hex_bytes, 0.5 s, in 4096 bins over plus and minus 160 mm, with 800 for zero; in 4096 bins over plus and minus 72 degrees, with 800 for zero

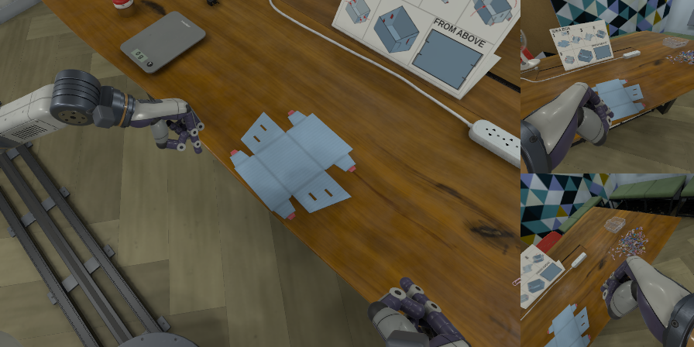R 126 436 84, 5 56 83, 94 25 -23, 0, tips 21 44 80, 18 46 124, 6 44 74, -10 40 66, -22 39 60. L -179 585 384, 39 85 -34, -77 10 -63, 0, tips 21 -44 81, 17 -48 125, 6 -43 74, -10 -40 66, -22 -39 60. Camera 758, -8 87 48, 100 9 0

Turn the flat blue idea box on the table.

800800800800800800FFF80080080080080080080080080080080080080080080083F6F38AE88081BAA5FFF800800800800800800800800800800800800800800800
